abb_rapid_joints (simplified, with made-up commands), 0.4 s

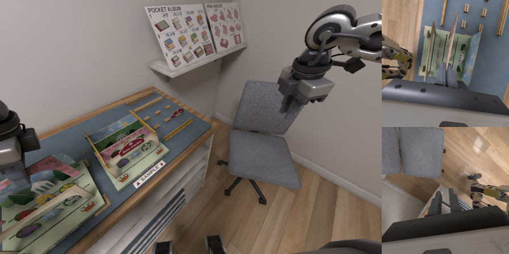R joints 115 66 -104 112 -84 100 -46, 394 -331 1051, 0 -16 -99, -100 0 0, 18. L joints 130 76 -124 132 -78 108 2, 265 344 1026, -23 27 -94, 78 63 -1, 2. Torso joints 426. Base. Head -6 46. Camera 120 -8 1300, 69 -7 -72, -10 -100 0
T_ROB_R: MoveAbsJ [114.6,66.2,-104.3,111.8,-84.4,100.5,-45.8], v10, fine, tool0;
T_ROB_R: g_MoveTo 18.1;
T_ROB_L: MoveAbsJ [130.5,75.9,-124.0,132.3,-78.3,108.5,2.3], v10, fine, tool0;
T_ROB_L: g_MoveTo 2.4;
Set_torso [425.5];
Set_base [0.0,0.0,0.0];
Set_head [-5.6,45.9];

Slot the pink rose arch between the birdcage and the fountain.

T_ROB_L: MoveAbsJ [123.5,77.0,-127.6,133.6,-86.0,103.4,5.2], v150, fine, tool0;
T_ROB_L: g_MoveTo 0.0;
